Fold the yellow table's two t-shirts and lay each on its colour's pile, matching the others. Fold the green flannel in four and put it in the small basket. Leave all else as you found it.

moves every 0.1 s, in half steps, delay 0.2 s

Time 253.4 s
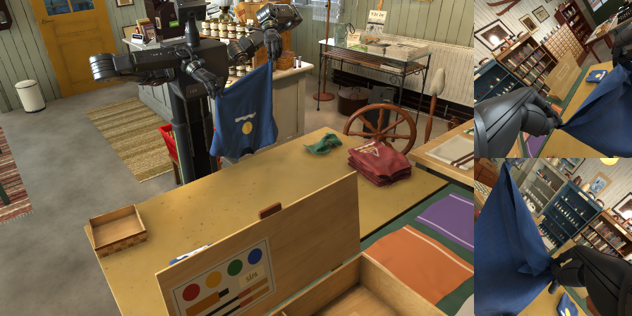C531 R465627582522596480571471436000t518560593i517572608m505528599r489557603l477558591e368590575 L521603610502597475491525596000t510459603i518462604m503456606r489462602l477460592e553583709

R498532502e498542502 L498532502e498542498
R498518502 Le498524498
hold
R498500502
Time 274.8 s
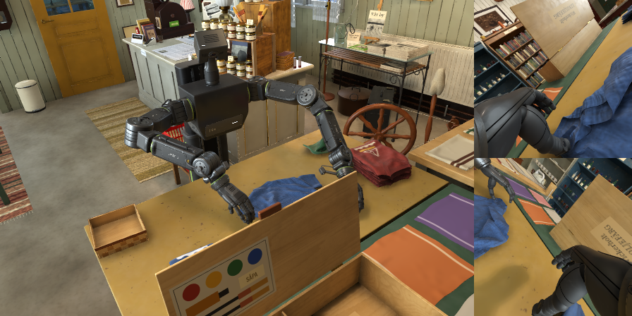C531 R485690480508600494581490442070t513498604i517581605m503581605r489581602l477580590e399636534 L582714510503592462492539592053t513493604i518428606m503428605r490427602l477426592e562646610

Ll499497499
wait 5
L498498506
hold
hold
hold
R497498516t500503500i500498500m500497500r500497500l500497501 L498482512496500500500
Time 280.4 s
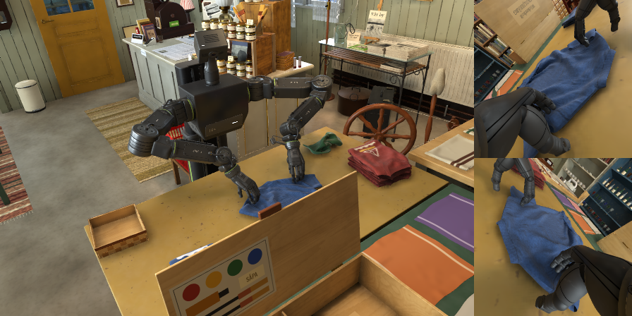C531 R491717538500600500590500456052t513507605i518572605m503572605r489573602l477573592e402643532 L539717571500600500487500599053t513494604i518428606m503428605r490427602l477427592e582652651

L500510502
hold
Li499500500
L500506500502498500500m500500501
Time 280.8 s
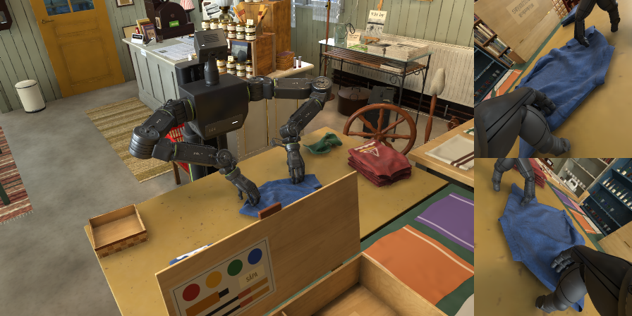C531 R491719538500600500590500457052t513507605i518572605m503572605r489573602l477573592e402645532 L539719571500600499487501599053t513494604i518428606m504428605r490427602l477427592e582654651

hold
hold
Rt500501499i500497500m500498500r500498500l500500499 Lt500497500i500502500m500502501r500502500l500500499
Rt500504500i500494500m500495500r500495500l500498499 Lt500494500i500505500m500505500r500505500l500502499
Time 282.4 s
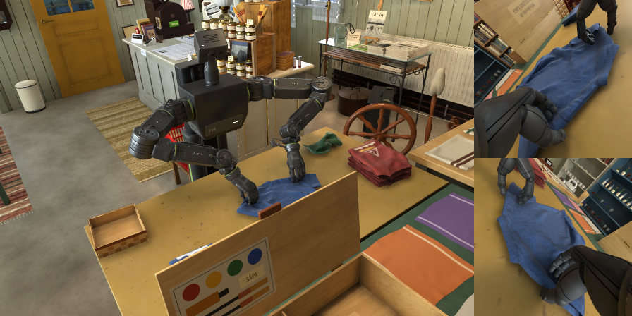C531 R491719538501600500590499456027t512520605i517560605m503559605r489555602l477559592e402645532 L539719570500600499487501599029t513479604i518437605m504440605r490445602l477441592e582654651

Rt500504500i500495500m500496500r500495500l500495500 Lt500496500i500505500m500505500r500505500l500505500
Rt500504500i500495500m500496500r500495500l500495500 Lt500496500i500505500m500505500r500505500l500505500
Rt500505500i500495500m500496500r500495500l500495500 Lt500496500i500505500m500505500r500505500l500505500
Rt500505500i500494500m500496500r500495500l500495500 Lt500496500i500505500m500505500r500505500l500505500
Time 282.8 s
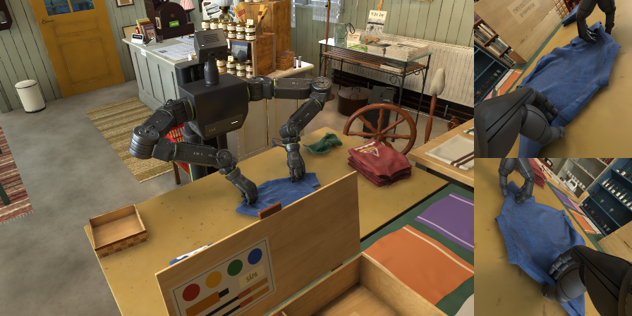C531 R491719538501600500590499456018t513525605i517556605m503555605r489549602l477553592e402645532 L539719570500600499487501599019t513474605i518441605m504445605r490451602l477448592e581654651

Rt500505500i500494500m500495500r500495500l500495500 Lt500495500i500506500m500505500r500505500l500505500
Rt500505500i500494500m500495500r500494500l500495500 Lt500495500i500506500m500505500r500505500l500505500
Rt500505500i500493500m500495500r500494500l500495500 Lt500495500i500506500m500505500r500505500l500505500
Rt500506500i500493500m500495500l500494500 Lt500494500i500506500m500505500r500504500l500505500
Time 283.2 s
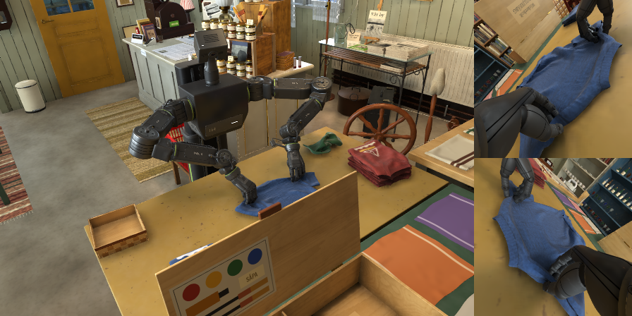C531 R491719538501600500590499456007t513530605i517551606m503550605r489543602l477546592e402645532 L539719570500600499487501599009t513470605i518446606m504450605r490457602l477454592e581654651

Rt500506500m500495500 Lt499494500i500506500m500505500
Rt500508499i500498499m500494500 Lt499493500i500506500m500505500
Rm500494499 Lt500492499i500502499m500506500
Rt500510497i500492498m501497499 Lt501489497i499507498m500503499
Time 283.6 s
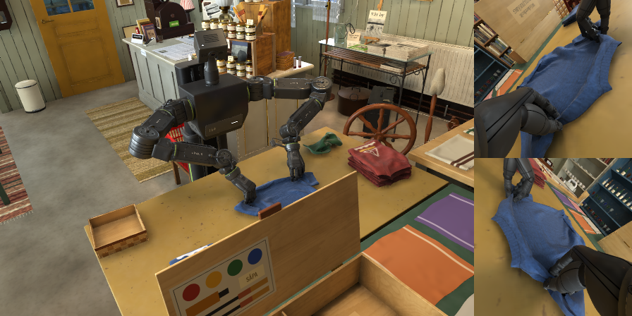C531 R491719538501600500590499456000t513533606i518547607m503545606r489538603l476540592e402645532 L539719570500600499487501599002t513467606i518451607m503454606r490461603l477460592e581654650

Rt502527489i499481493m501492496 Lt503471488i499517494m501509496
Rt504541477i497474488m501488493 Lt506458476i498525489m501513493
Rt506546470i498472485m501487492 Lt507454470i497527486m501515492
R498506500i499472485 L498508504
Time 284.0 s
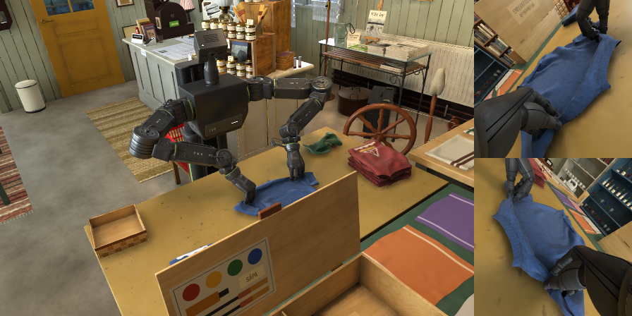C531 R491719538501600500590499457000t513534606i516546606m503544606r489538602l476539592e402645532 L539719570500600499487501599000t514465606i520453607m504455606r490462603l477460592e581654650

hold
Lt507455471
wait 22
R500498500 L502500502
R500490498 L504492500
R502482496t505545471 L504484498
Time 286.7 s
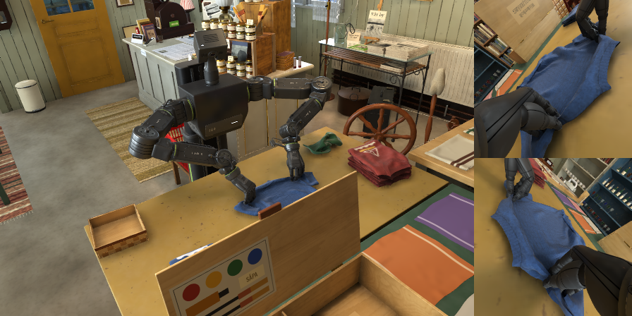C531 R491719538500600500590500456000t514534606i518546607m504542605r489538602l476539592e402645532 L538719571500600499487501599000t513465606i518453607m503455606r490461603l477460592e581654650

R502474496e502476502 L502474496e500480498
R502468496 L502468496
R502466494 L502466496
R504466494 L502466494
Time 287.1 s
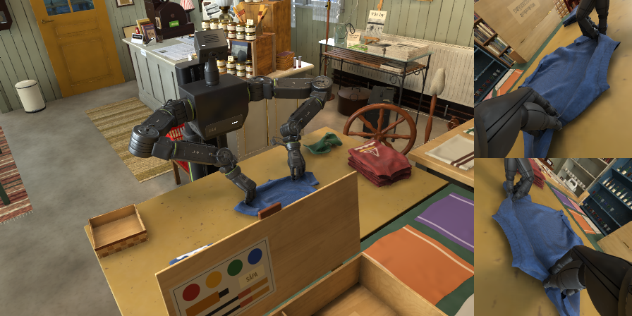C531 R491717537500600500590500456000t515535606i518546607m504542605r489538602l476539592e402643532 L539717570500600500486500599000t513465606i518453607m503455606r490461603l477460592e582652651

R504466494 L504466494
R504468494 L504468494
R502470496 L502470496
R502472496 L502472496
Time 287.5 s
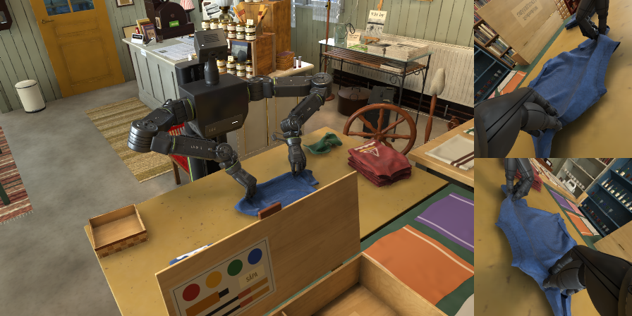C531 R492711536500600500590500456000t515535606i518546607m504542605r489538602l476539592e402638533 L540711569500600500487500599000t513465606i518453607m503455606r490461603l477460592e581648651

R500476496 L502476496
hold
hold
R500498502
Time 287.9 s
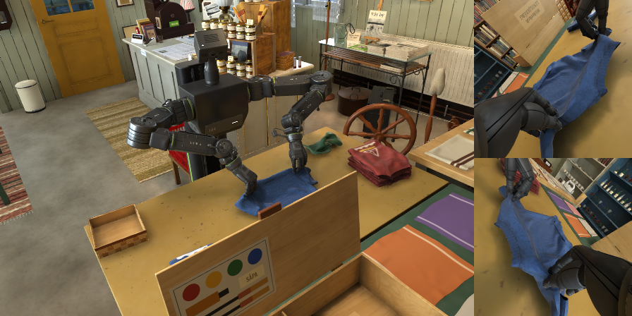C531 R493706535500600500590500456000t515535606i518546607m504542605r489538602l476539592e401636534 L540706568500600500487500599000t513465606i518453607m503455606r490461603l477460592e581646651

L498498502
hold
hold
hold
R498500500 L500500500
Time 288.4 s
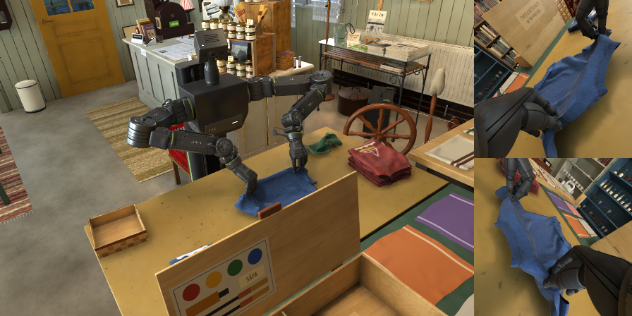C531 R493705535500600500590500456000t515535606i518546607m504542605r489538602l476539592e401635534 L540705568500600500487500599000t513465606i518453607m503455606r490461603l477460592e581646651

hold
L500500500
R498500502
hold
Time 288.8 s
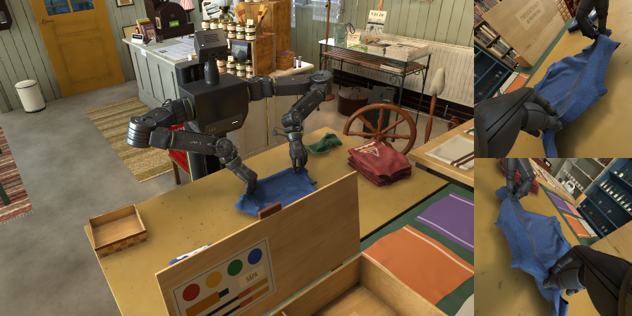C531 R493705535500600500590500456000t515535606i518546607m504542605r489538602l476539592e401635534 L540705567500600500487500599000t513465606i518453607m503455606r490461603l477460592e581646651

R498500502
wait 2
R500486498498500498500 L502486498498500500500
R504470494496502496500 L506472494494500498500
R506458492496502494500e494480506 L508458490492500498500
R506454490496504492500e494478506 L508454488492500498500e498480508
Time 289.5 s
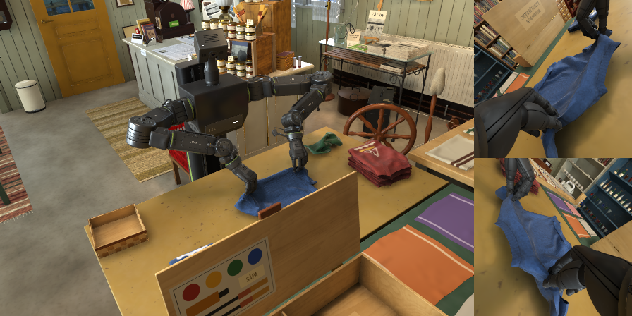C531 R493705534500600500590500456000t515535606i518546607m504542605r489538602l476539592e401635534 L541705567500600500487500599000t513465606i518453607m503455606r490461603l477460592e581646651

R506452488496504492500 L510452488492500500500e498478506
R508452488496504492500 L510452486492500500500
R508450486494504492500 L511450484490500498500
R508446486494504492500 L511448484490500498500
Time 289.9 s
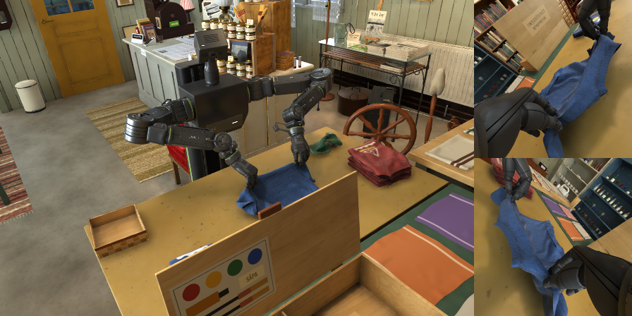C531 R494697532504600498589495455000t515535606i518546607m504542605r489538602l476539592e400632535 L542697565501600495487505599000t513465606i518453607m503455606r490461603l477460592e581643652

R509444484494504490500 L511446484490500498500
R511442484494504490500 L513444482488500498500
R511440482494504490500 L515440480488500498500
R513438480494504490500e498478508 L515438478488500500500
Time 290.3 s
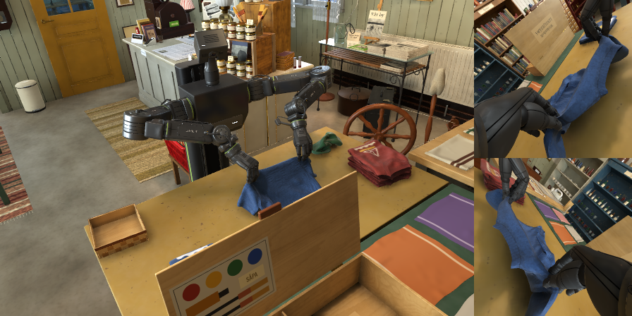C531 R496688530510599494587489453000t515535606i518546607m504542605r489538602l476539592e398629536 L545688562502599489487511599000t513465606i518453607m503455606r490461603l477460592e581640654

R513436478494504488500 L515436478488500500500
R513434478494504488500 L515436476486500498500e496478500
R513432476492502488500 L517434475486500498500
R513430474492500488500 L517432473484500497500
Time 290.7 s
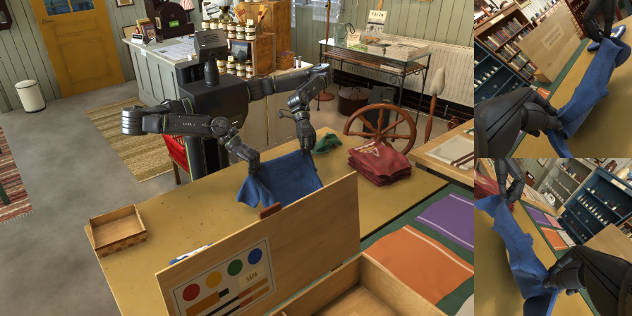C531 R499677526516598491585482451000t515535606i518546607m504542605r489538602l476539592e397626538 L547677557502598482487518597000t513465606i518453607m503455606r490461603l477460592e581637654

R515430472492500488500 L519430471484500497500
R515430472492500488500 L519430471484500497500
R517428471492500486500e508484504 L521432469484500497500
R517428469492500486500e508484504 L521432469484500497500
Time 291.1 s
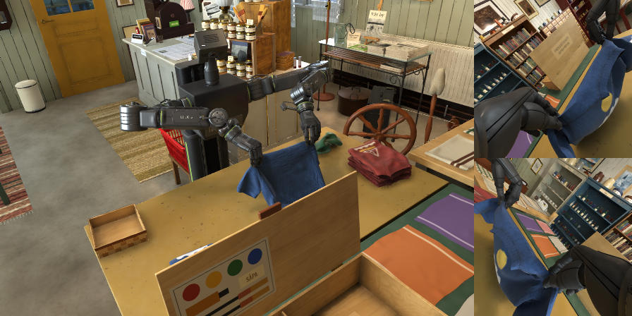C531 R502665521523596487583474451000t515535606i518546607m504542605r489538602l476539592e396623539 L551665552503596473487527595000t513465606i518453607m503455606r490462603l477460592e580634654

R517430469492500486500e510484504 L519432469484500497500
R519432469490500486500 L519434469484500497500
R519434469490500486500 L521434467484500497500
R519438469492500488500 L521438467484500497500
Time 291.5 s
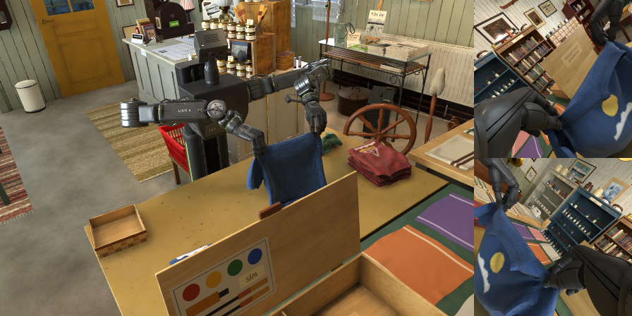C531 R505652515530594483581465453000t515534606i518546607m504542605r489538602l476539592e397620540 L555653545505593465488536593000t513465605i518453607m503455606r490462603l477460592e579631652

R517440469492500486500 L521440469484500497500
R517442469492500486500 L519442469484500497500e493486484
R517444469490502486500 L519446471484500497500e491482482
R517448471490502486500 L519448471484498497500e493490480
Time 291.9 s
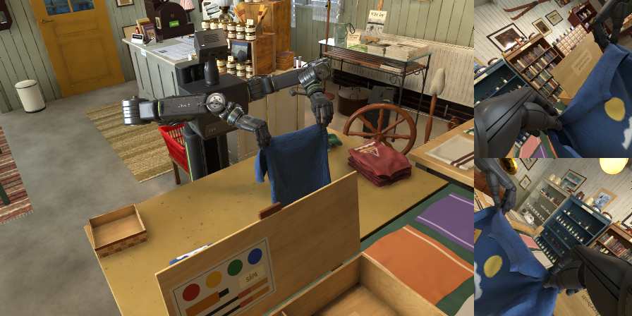C531 R509641509538590478578456455000t515534606i518546607m504542605r489538602l476539592e400619540 L559642539506590456488544589000t513465605i518453607m503455607r490462603l477460592e578629649

R517452471492500486500 L519452471486498498500e493494478
R517454471492500488500 L519454471486500498500e493494478
R515456470492500488500 L517458473486500498500
R515458472492500488500 L517458475486500498500
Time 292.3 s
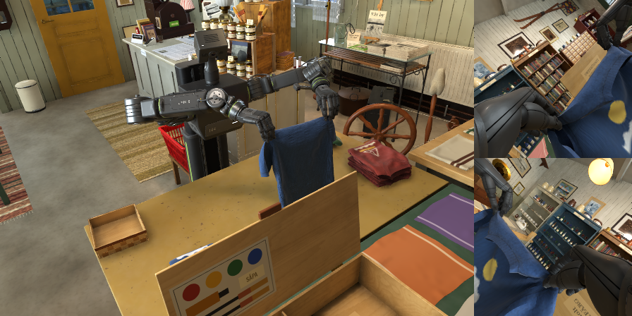C531 R513631503545585474574448457000t515534606i518546606m504542605r489538602l476539592e403618540 L562632533507585448489552585000t513464605i518453607m503455607r490462603l477460592e576627646

R515460474494500490500 L517460477486500498500
R515462474494500490500 L515462476488500498500
R515464474494500490500 L515466474488500498500
R515466474494500490500 L515466476488500500500
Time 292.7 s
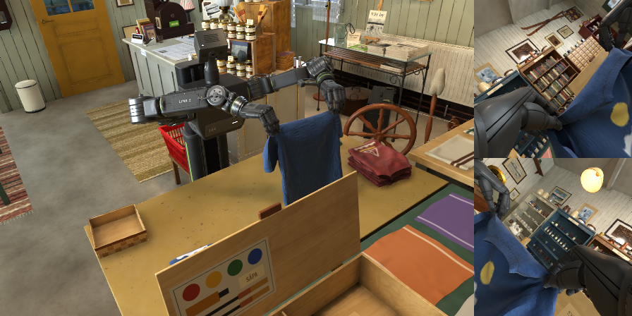C531 R516624497551581470570441459000t515534606i518545606m504541605r489538602l476539592e406617539 L566625527508581442490559580000t513464605i518453607m503455607r490462603l477460592e575625642

R509474482494500492500e520496501 L511476484
R504486492 L504486494
L500494500
L498496502498500498500
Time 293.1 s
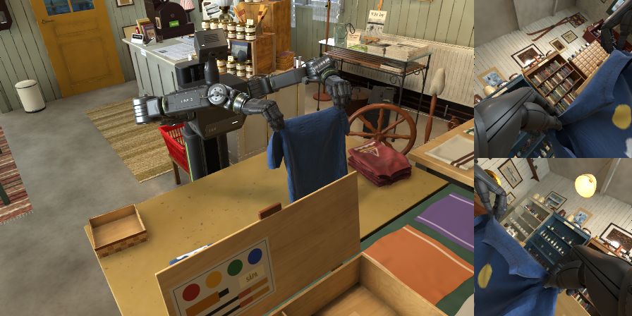C531 R519618492555577468567436461000t515534606i518545606m504541605r489538602l476539592e410617539 L568619523508577437490564576000t513464605i518453607m503455607r490462603l477460592e574625639

hold
hold
hold
hold
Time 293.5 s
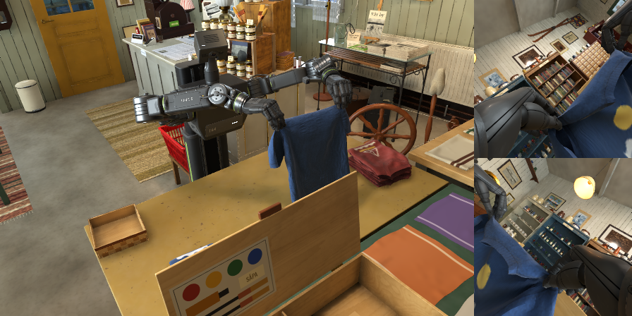C531 R519617492556576467566435462000t515534606i518545606m504541605r489538602l476539592e410617539 L569619522508576436490564576000t513464605i518453607m503455607r490462603l477460592e574625638

hold
hold
hold
hold
